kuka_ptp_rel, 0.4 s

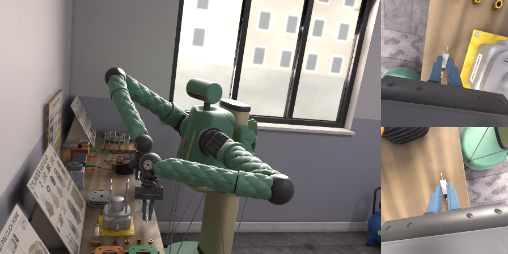R joints 122 -1 -113 113 -59 77 20, 482 176 37, -6 -33 -94, -98 19 0, 11. L joints 126 89 -122 124 -101 97 -69, 566 578 37, 6 23 -97, 97 -23 0, 12. Torso joints 513. Camera 1011 1782 715, -43 -88 -23, -90 41 12

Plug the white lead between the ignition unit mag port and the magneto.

R: PTP_REL {A1 3.07, A2 4.82, A3 3.25, A4 1.20, A5 -1.41, A6 5.21, A7 -13.91}
R: GRIP(0.0)
L: PTP_REL {A1 2.48, A2 -4.48, A3 3.97, A4 2.36, A5 5.43, A6 1.86, A7 -6.69}
L: GRIP(0.0)
